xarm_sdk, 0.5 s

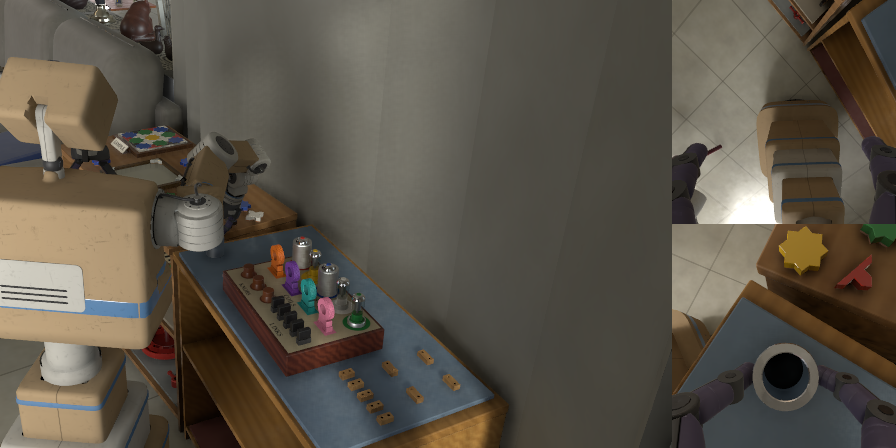R 569 -203 71, 19 34 -92, 88 -48 0, 44, tips 0 -30 145, 0 31 146. L 404 70 255, 0 0 -100, 0 -100 0, 126, tips 0 75 146, 0 -74 147. Base. Camera -1255 -582 1079, 89 2 -46, 5 -100 6
right.set_servo_cartesian([568.5, -203.1, 71.0, 180.0, -22.9, 61.6])
right.set_gripper_position(299)
right.move_thumb(0.0, -29.8, 145.3)
right.move_index(0.0, 31.2, 146.1)
left.set_servo_cartesian([404.1, 69.8, 254.5, -179.9, 0.1, 0.0])
left.set_gripper_position(850)
left.move_thumb(0.0, 74.6, 146.0)
left.move_index(0.0, -74.0, 146.6)
base.move(0.0, 0.0, 0.0)

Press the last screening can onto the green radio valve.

right.set_servo_cartesian([568.4, -203.7, 91.7, 180.0, -23.0, 60.0])
right.set_gripper_position(194)
right.move_thumb(0.0, 1.2, 133.2)
right.move_index(0.0, -14.8, 125.1)
left.set_servo_cartesian([403.9, 69.8, 254.5, -179.9, 0.1, 0.0])
base.move(-0.2, -0.1, 0.0)
